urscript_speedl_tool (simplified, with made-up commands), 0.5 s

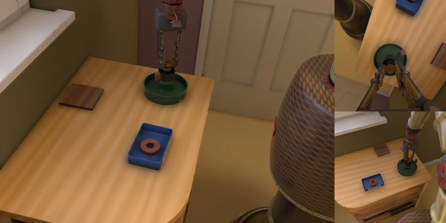R 44 630 1052, 0 100 0, -97 0 -23, 29. Base. Camera 1479, 4 63 78, 100 -7 0

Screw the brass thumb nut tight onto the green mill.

speedl(in_tool([0.000, 0.000, 0.000, 0.00, -0.01, 2.08]), a=5)
rq_move(216)
set_base([0.000, 0.000, 0.000])
